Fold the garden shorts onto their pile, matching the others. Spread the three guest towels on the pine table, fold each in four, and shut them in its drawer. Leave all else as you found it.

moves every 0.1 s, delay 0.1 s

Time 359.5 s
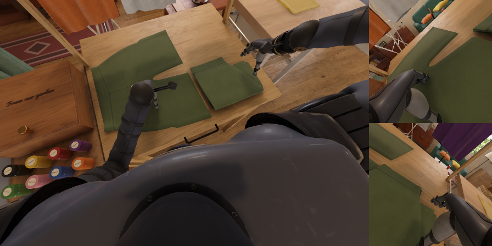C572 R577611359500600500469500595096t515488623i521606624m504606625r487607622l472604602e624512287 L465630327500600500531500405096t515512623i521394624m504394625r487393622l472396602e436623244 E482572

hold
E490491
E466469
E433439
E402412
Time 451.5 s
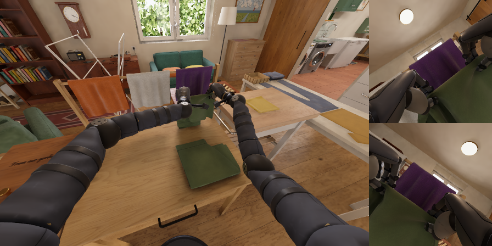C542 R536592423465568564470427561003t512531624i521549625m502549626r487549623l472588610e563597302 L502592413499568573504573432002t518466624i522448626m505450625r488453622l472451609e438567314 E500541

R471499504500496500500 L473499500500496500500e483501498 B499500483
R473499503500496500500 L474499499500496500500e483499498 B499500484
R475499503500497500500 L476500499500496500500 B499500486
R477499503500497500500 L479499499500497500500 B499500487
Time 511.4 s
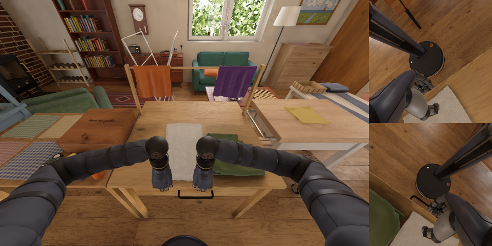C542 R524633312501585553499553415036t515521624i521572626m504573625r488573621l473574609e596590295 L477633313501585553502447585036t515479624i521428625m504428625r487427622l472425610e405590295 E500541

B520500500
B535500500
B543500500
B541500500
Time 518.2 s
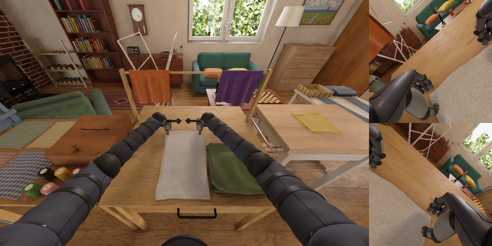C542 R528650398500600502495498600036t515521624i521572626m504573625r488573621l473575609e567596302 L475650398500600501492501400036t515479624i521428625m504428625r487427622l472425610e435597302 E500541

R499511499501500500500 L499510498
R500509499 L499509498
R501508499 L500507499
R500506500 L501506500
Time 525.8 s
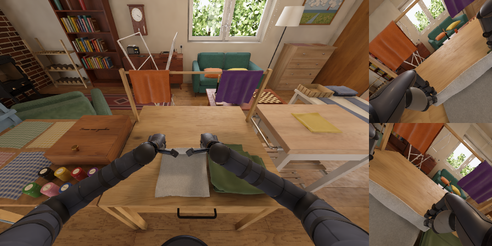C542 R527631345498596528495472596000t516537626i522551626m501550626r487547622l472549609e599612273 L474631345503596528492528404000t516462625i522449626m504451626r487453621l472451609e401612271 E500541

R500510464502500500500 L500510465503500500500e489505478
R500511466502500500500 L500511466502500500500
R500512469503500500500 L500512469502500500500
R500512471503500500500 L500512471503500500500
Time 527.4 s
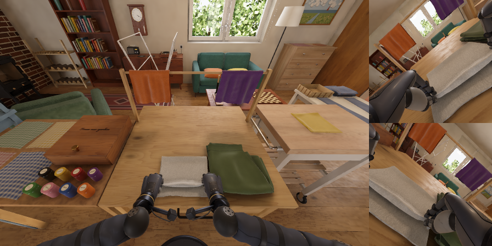C542 R526650311498593537495463593000t516537626i522551626m501550626r487547622l472549609e606619246 L473650310503593537492537407000t516462625i522449626m504451626r487453621l472451609e393617243 E500541

hold
hold
Rt504540479m504488494 L500500501501500500500t504461480i496523489
Rt503529487i497486494m503494496r499506501l499505501 Lt502472487i498514494m500504496r500495501l499495501
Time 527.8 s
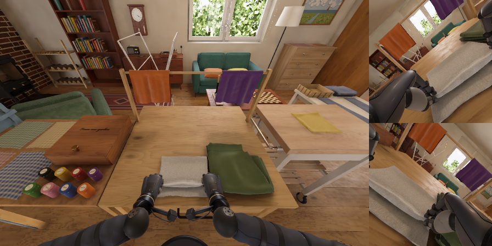C542 R526650311498593537495462593000t516537626i522551626m501550626r487547622l472549609e606619246 L473650310503593537492537408000t516462625i522449626m504451626r487453621l472451609e393617243 E500541

Rt500506496i499505500m502508499r500513501l499513501 Lt500495497i499495500m500489500r499486501l498489501
Rt499489499i499516500m502516500r500521500l500519500 Lt499512499i499484499m500484500r500482501l499483501
Rt500485499i500517500m501514499l500516500 Lt499516500i499483500m501486500r501487500l501483500
Rt500483500i500517498m502515499l501510499 Lt500518500i498484498m500486499r501491499l503492499
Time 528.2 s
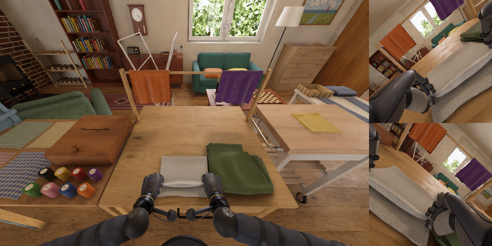C542 R526650310498593537495463593011t515535624i521561626m503561625r487563622l472564610e606619246 L473650311503593538492538408011t515465624i522440626m504439626r487438622l471437610e393617243 E500541

Rt500492500i500506499m501507500r500504500l501507499 Lt500507500i499494499m500493499r500494499l501494499
Rt500499500m500503500l500503499 Lt500501500m500497500
Ri500498500 Li500502501
hold
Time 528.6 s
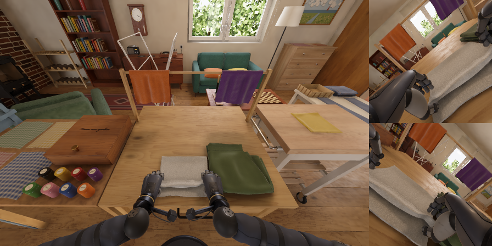C542 R526650311498593537495463593031t515524624i521570625m504570625r487569622l473572609e606619246 L473650311503593537492538408031t515476624i521430625m504430625r487430621l472429609e393617243 E500541

L500500499
R500501498499500500500 L500500497498500500500
R499501495497500500500 L500501495496500500500
R499502491494500500500 L500502492494500500500
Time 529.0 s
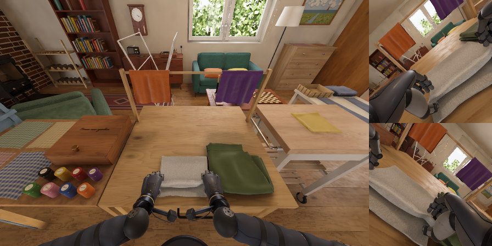C542 R526651309498594535495465593031t515524624i521570625m504570625r487569622l472572609e606619246 L473651309503594535492535407030t515476624i521431626m504431625r487430621l472429609e393617243 E500541

R499502489492500499500 L500502489493500501500
R498501488492499499500 L500501488492501501500
R499501488492499499500 L501501488492502500500
R500500486492498499500l500499501 L500500487492503501500
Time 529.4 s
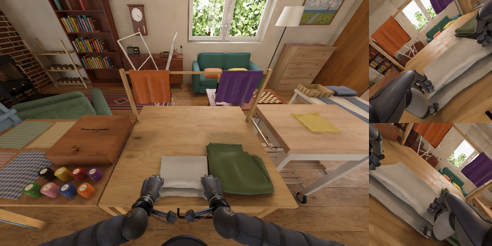C542 R525652304499597524494476597031t515524624i521570625m504570625r487569622l472572609e605620246 L473651304503597524491524403030t515476624i521431626m504431625r487430621l472429609e393617243 E500541

R500500485493496499500 L500500486492503501500
R500500488493495500500e506495504 L500500489493504501500
R500499492493494500500e506494508 L500498492494506501500
R500495496494490499500e509490510 L499495497494511501500
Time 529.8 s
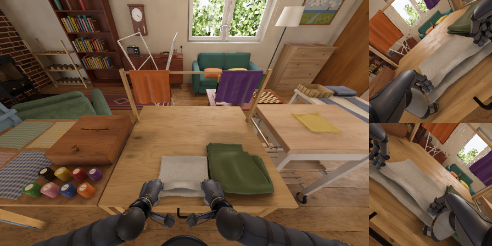C542 R525651298498599513487487598031t515524624i521570625m504570625r487569622l473572610e608618247 L473651299502599513484513402030t515476624i521431626m504431625r487430621l472429609e391615244 E500541

R499490500496485499500e513485513 L499491500495516501500
R497487501496483499500e513483516 L499488501496517501500
R496485501496482499500 L498487501496517501500
R495486503497482499500 L498487501497518501500
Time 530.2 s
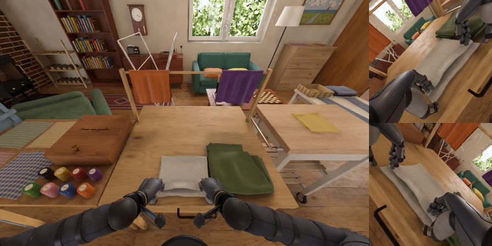C542 R524647298498600507466493594031t515524624i521570625m504570625r487569622l473572610e612613252 L473647298502600506463507407030t515476624i521431626m504431625r487430621l472429609e386609248 E500541

R494489507498482499500 L499490502499518501500
R491491512499482499500 L499492504499518500500
R487492518499482500500 L499493505499518500500
R484492524499482500500 L499493506499518501500
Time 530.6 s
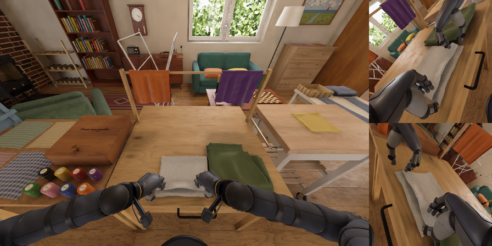C542 R520642303498600503438496579031t515524624i521570625m504570625r487569622l472572610e614605263 L472642300502600503436504423030t515476624i521431626m504431625r487430621l472429609e378597255 E500541

R482492529499483499500 L500494508499518501500
R479493533499483500500 L500494510499518500500
R478494535499483500500 L500495509499517500500
R481496530499486500500 L500497508499514500500
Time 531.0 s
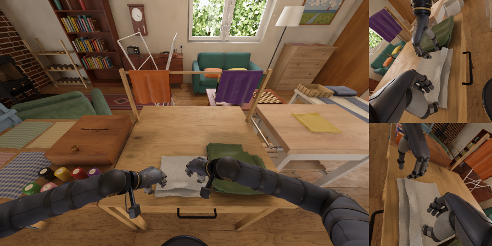C542 R511639317498600501420498560031t515524624i521570625m504570625r487569622l472572610e608601277 L472640303502600501418502443030t515476624i521431626m504431625r487430621l472429609e376591260 E500541

R486497522500490500500 L500498506499510500500e499491510
R493498512500494500500 L500498503500505500500
R498499503
hold
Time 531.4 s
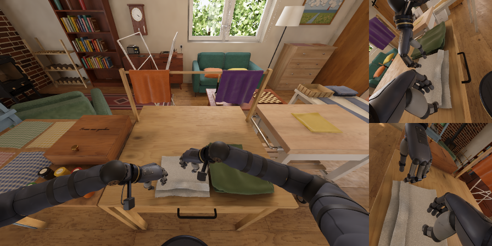C542 R508638323499600500414499551031t515524624i521570625m504570625r487569622l472572610e604599283 L472639305502600501413502451030t515476624i521431626m504431625r487430621l472429609e376588263 E500541

hold
R503501500501498500500t500495500i500505500m500505500r500506500l500506499 L503500505500503500500t500504500i500496499m500496500r500496500l500496500
R507502501501495500500t500486500i500513500m500513500r500514500l500513500 L506501512500506500500t500512500i500487499m500488500r500487500l500487500
R511504501500491500500t500486500i500514500m500514500r500514500l500514500 L508502518500509500500t500514500i500485500m500486500r500487501l500485500
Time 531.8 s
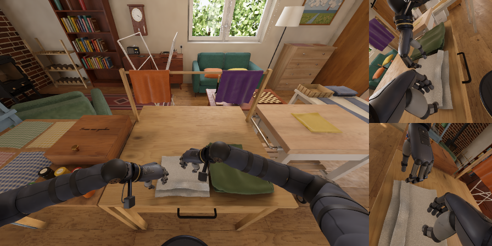C542 R509638323499600501412498548040t515520624i521575625m504575625r487575622l472577609e605599282 L474639308502600501411502455038t515480624i521427625m504426625r487426621l472424609e378589265 E500541

R512506501499489500500 L510503521500511500500t500511500r500489500
R512507500500488500500 L511503521500512500500m500495500
R512508499500488500500t500498500 L510504518500512500500
R512510499500489500500 L509506515500510500500
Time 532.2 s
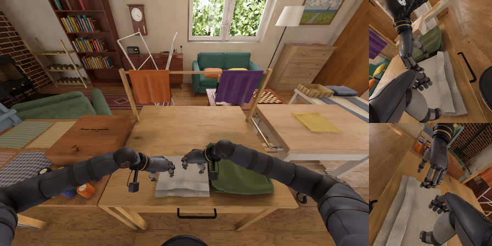C542 R514641323499600501405498532060t515510624i521584625m504584625r487584622l472587610e609596281 L478641316502600500404502472060t515490624i521416626m504416625r487415621l472413609e384590274 E500541

R511510498500491500500 L508509513500509500500
R510512496500493500500 L507513511500507500500
R508514496500495500500e505498496 L506516508500505500500
R505514496500497500500 L504516504500503500500
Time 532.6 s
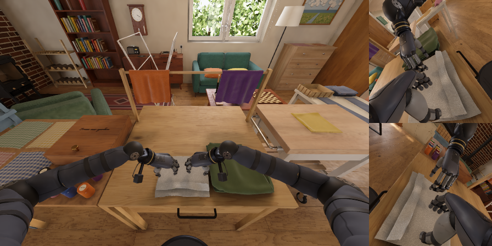C542 R518647322498600501402498521060t515509624i521584625m504585625r487584622l472587610e611595279 L481646321502600500402502483060t515491624i521416626m504416625r487415621l472413609e389593279 E500541

R502512496 L501514500
R500511496 L500511498
R500510496 L500509497
R500506495 L500506496
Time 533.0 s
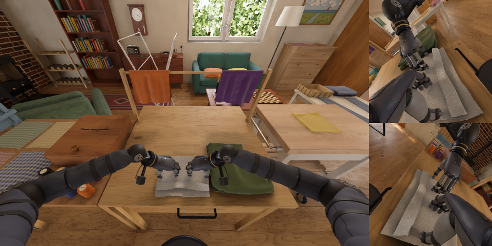C542 R519652320498600501402498520060t515509624i521584625m504585625r487584622l472587610e612596278 L482652321502600500401502484060t515491624i521416626m504416625r487415621l472413609e390595278 E500541

R500503494 L500503495
R500501492 L500501493
R500500490 L499500490
R500500489 L499500488
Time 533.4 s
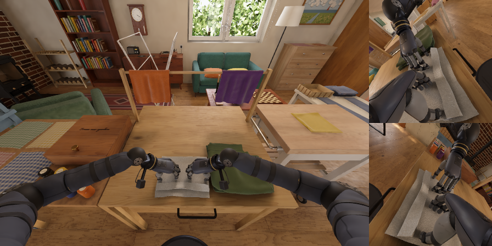C542 R519653317498600501402498520060t515509624i521584625m504585625r487584622l472587610e613597276 L481653318502600500401502484060t515491624i521416626m504416625r487415621l472413609e389596276 E500541

R500500488 L500500488
R500500488 L501500488500501500500
R500500488 L500500488
R500498489 L499498489
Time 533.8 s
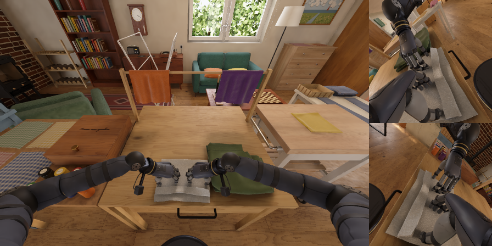C542 R519653313498600501402498520061t515509624i521584625m504585625r487584622l472587610e614597274 L482653313502600500401502485060t515491624i521416626m504416625r487415621l472413609e388596275 E500541

R500497489 L499497489
R500496490 L500496489
R500496490 L500496490
R500498490 L500498490
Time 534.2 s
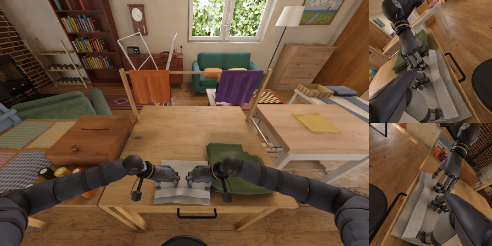C542 R519651308498600501402498520061t515509624i521584625m504585625r487584622l472587610e615597272 L481651308502600500401502485060t515491624i521416626m504416625r487415621l472413609e386595273 E500541

R500499490 L500500490
R500501490499499500500 L500501489
R499502489 L500501489
R499502489500500500500 L500502489
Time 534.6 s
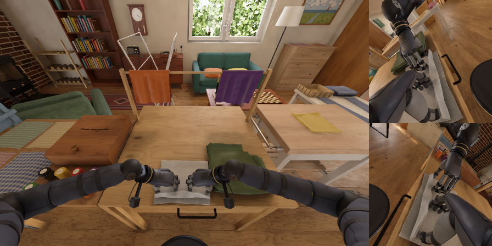C542 R519651303498600500402498519061t515509624i521584625m504585625r487584622l472587610e617597270 L481651303502600500401502484060t515491624i521415626m504416625r487415621l472413609e384595270 E500541

R500501489 L500502489
R500500488 L500500489
R500500488 L500499488
R500500490 L500499490
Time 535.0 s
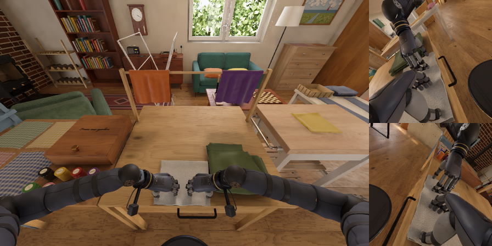C542 R519652298498600500402498519061t515509624i521584625m504585625r487584622l472587610e618598268 L481651298502600500401502485060t515491624i521415626m504416625r487415621l472413609e383595268 E500541

R500498492 L500498493
R500493496 L498494496
R500487500 L497487499
R500480503 L495480501
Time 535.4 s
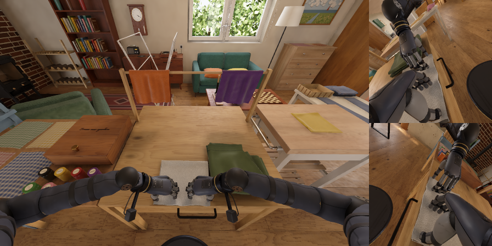C542 R519649296498600500402498519061t515509624i521584625m504585625r487584622l472587610e618597267 L480648296502600500401502484060t515491624i521415626m504416625r487415621l472413609e382594267 E500541

R500475505 L494475501
R500476506 L493476501
R500481505 L495481501
R500490503 L497490501
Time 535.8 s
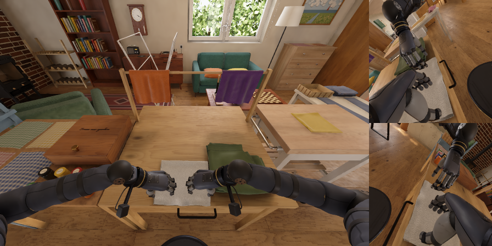C542 R519639298498600500402498519061t515509624i521584625m504585625r487584622l472587610e619593270 L478639297502600500401502485060t515491624i521415626m504416625r487415621l472413609e379589267 E500541

hold
L500500500
hold
R500500501t500505500i500495500m500496500r500496500l500497500 Lt500494500i500503500m500504500r500504500l501505500
R500500507t500506500m500495500r500495500l500496500 L501500500i500504500m500505500r500505500l501506500
R501500515500499500500i500495500 L501501501500501500500i500504500m500505500r500505500l500505500
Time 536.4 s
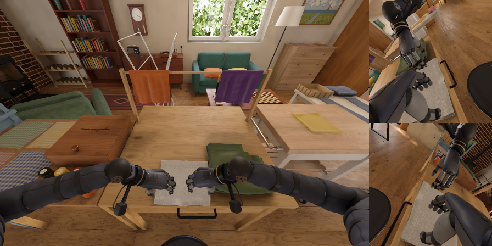C542 R519638299498600500402498519056t515511624i521582625m504583625r487583622l473585610e619593271 L478638297502600500401502485056t515488624i521417626m504418625r487417621l473416609e379589267 E500541

R501501524500497500500t500504500i500498500m500499500l500497500 L503501502500502500500t500499500i501500500m500501500r500503500
R499501531500497500500t501513499i500493500m500497500 L505501502500503500500t500493500i500503500m500502500
R498502532500497500500t500503500i500498500m500499500 L506502502500503500500t500499500m500501500
R497502530500497500500t500498500i500501500m500499500 L508503502500503500500t500494500i500504500m500503500
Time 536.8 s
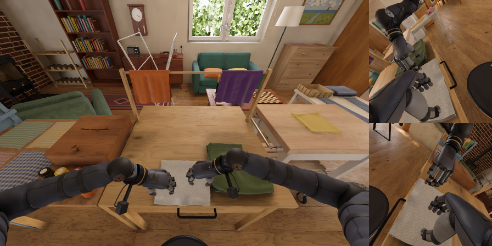C542 R519638308499600500401499516046t515517624i521578625m504580625r487580622l473581610e616592275 L479638297502600500401502487050t515484624i521419626m504421625r487420621l472419609e380589269 E500541

R496503527500497500500i500503500 L509503502500503500500t500503500i500501500m499500500
R494503526501497501500 L511503502500504500500m500499500e508503511
R490504526501497501500 L514504502500505499500m500499500
R487505526500498500500 L517505503500506499500
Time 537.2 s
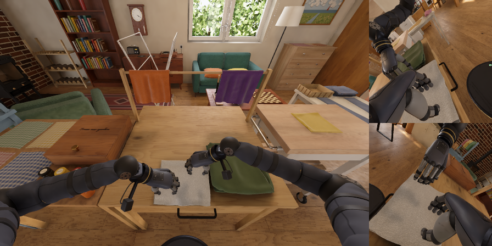C542 R516640322498600500401498511048t515516624i521578625m504579625r487580622l473581610e609594283 L484640298502600500400502493047t515484624i521422626m504422625r487421621l472419609e385592274 E500541

R484506524500498500500 L519507503500506500500
R483506521501497500500e479501517 L520508502500506500500
R484507514500497500500 L519508501501505499500
R485508508 L517509501501504499500
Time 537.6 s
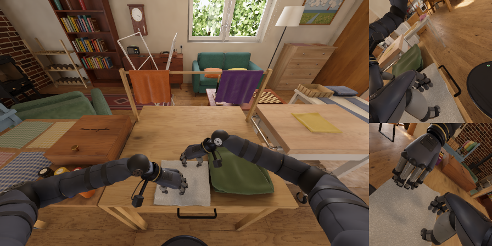C542 R510643332498600500400498506048t515516624i521578625m504579625r487580622l473581610e600594290 L492643299502600499400502503048t515485624i521422626m504421625r487421621l472419609e392597279 E500541

R485510504501499501500 L515510501500502500500
R486512503 L513511501
R490512502500500500500 L510512500
R493512501 L507512500
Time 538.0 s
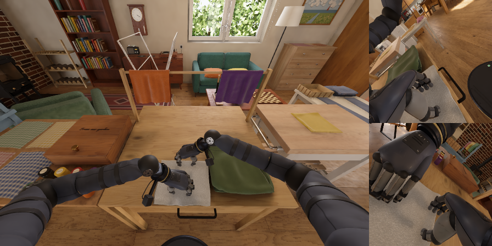C542 R503647334497600500400497505048t515516624i521578625m504579625r487580622l473581610e594597292 L498648300502600500400502505048t515485624i521422626m504421625r487421621l472419609e398601282 E500541

R496511500 L503510500
R499510499 L501509500
R501509500 L500508500
R500509500 L500508500
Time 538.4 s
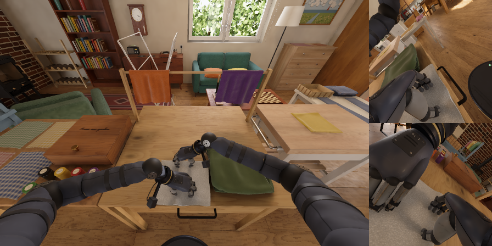C542 R502652334497600500400497505048t515516624i521578625m504579625r487580622l473581610e592599291 L500652300503600500400503505048t515485624i521422626m504421625r487421621l472419609e399602281 E500541

R500507500 L500506500
R500506500 L499504500
Rr501499499 L499505500
Rm500500501
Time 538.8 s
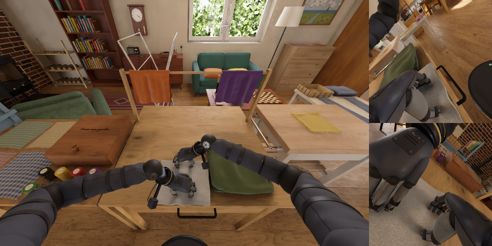C541 R502654335497600500400497505048t515515624i521578625m504578625r487579622l473581610e592600292 L500654300503600500400503505048t515485624i521422626m504422625r487421621l472419609e399603281 E500541

R501505500
Ri500501501
Rm500501501
Rt499500501r500500501 Li501499499
Rt500504501i500496500m500496500r499496501l500498500 Lt500495500i500504500m500504500r500504500l500505500
Rt500505501i500494500m500494500l500497500 Li500505500m500505500r500505500
Rt500505500i500494500r500495500 Li500504500r500505500l500505500
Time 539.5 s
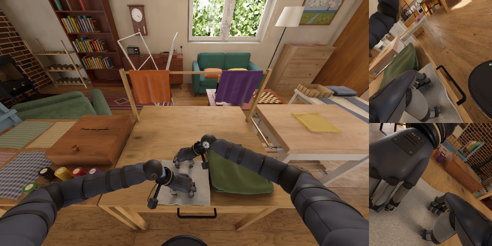C541 R502653335497600500400497505045t515515625i521575626m504575626r487576622l473579610e592600292 L500654300503600500400503505045t515484624i521424625m504424625r487424621l472423609e399603281 E500541

Rt500506500i500493500m500494500r500495500l500497500 Lt501495500i500505500m500505500r500505500l500505500
Rt500506499i500493499m500494499r500494500l500497500 L499504501i500505500m500505500r500505500l500505500
Rt500507499i500493499r500495500l500497500 Lt501495500m500505500r500505500l500505500
Ri500493500m500495500r500494500l500497500 Lt501500500i500505500m500505500r500505500l500505500
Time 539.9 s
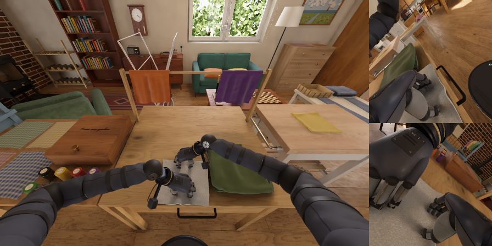C541 R502653335497600500400497505035t515518625i521568625m504569625r487569622l473576610e592600292 L500654300503600500400503505039t515482624i521429625m504429625r487430621l472429609e399603281 E500541

Rt500506500i500495500m500496500r500494500l500497500 Li500505500m500505500r500505500l500505500
Ri500495500m500496501r500495500l500496500 Li500505500m500505500r500505500l500505500
Rt500506500i500493499m500495500r500494500 Li500506500m500505500r500505500l501505500
Rt500507500r500494500l500496500 Li500506500m500505500r500505500l501505500
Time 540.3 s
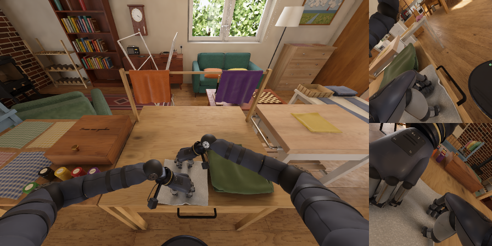C541 R502653335497600500400497505027t515521625i521563626m504564625r487563622l473572610e592600292 L500654300503600500400503505035t515483624i521433626m504433625r487436621l472435609e399603281 E500541

Rt500507500i500494500m500495500r500494500l500495500 Li500506500m500505500r500505500l500505500
Rt500508499i500495500m500496500r500494500 Li500507500m500505500r500505500l500505500
Rt500503499i500495500m500496500r500494500l500495500 Li500507499m500505500r500505500l500505500
Ri500493499m500495500r500494499l500495500 Li500508499m500506500r500505500l500505500
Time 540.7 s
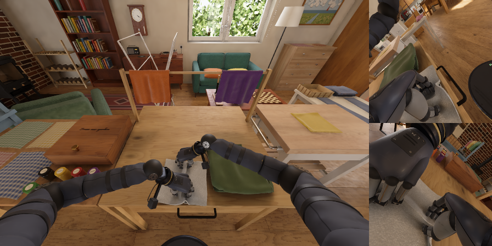C541 R502653335497600500400497505018t515525625i521557626m504558625r487556622l473566610e592600292 L500654300503600500400503505029t515483624i521440626m504439626r487442622l472441609e399603281 E500541

Rr500494499l500494500 Li500507499m500506500r500505500l500505500
Ri500494499m500496500r500494500l500494500 Li500506500m500506500r500505500l500505500
Ri500494499m500496500r500495500l500494500 Li500506500m500506500r500505500l500505500
Rm500496500r500496500l500494500 Li500506499m500506499r500505500l500505500
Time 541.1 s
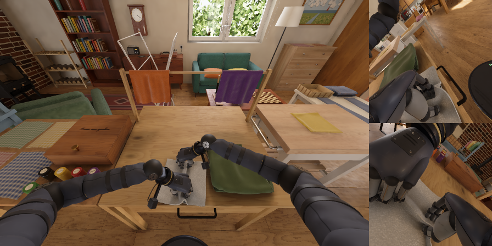C541 R501653335497600500400497505014t515524624i521553626m504553625r487550622l472559610e592600292 L500653300503600500400503505023t515483624i521446626m504445626r487448622l472447609e399603281 E500541

Ri500494499m500496500l500494500 Li500507498m500506499r500505500
Rm500495500l500494499 Li500506498m500506499
Rm500495500l500494499 Lm500505500
Rt501519496i499492497m501497498 Lt501487499i500502499m500501499
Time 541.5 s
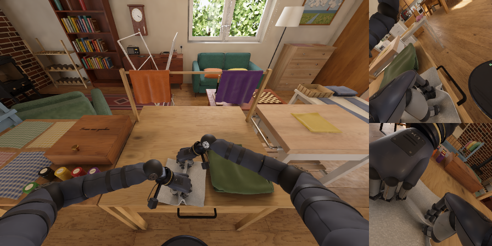C541 R501653335497600500400497505012t515523624i521550625m504550626r487547622l472551609e592600292 L500654300503600500400503505017t515483624i521452625m504450626r487453622l472451609e399603281 E500541

Rt503533491i498486494m501493496 Lt502473494i499509496m501505497
Rt505542483i497480490m501491494 Lt504460488i498515493m501508495
Lt504461486i498518492m501510495
Rt505537483i497478489m501488494 Lt504464486i497518491m501511495
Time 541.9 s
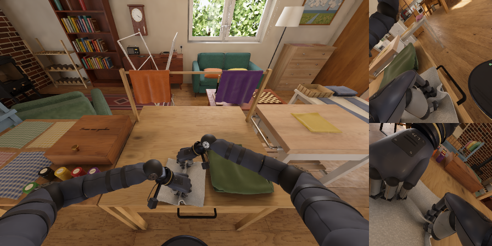C541 R502653335497600500400497505005t515530624i521550625m504550625r487547622l472549609e592600292 L500654300503600500400503505006t515473624i521454624m504451625r487452622l472451609e399603281 E500541

Rt504537484 Lt504464485i497518490m501512495
R502506500 Lt504462485
Rt505537483m503488494 Lt505461484
Rt505538483
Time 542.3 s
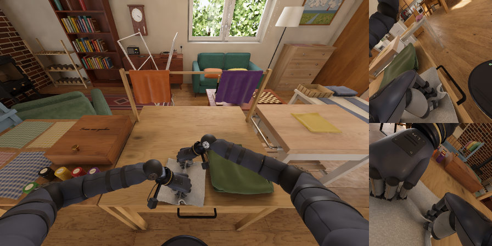C541 R502653335497600501400497505003t515531624i521550626m502549625r487547622l472549609e592600292 L500654300503600500400503505003t515472624i521454624m502453625r487452622l472451609e399603281 E500541

hold
Rm503488494
hold
hold
hold
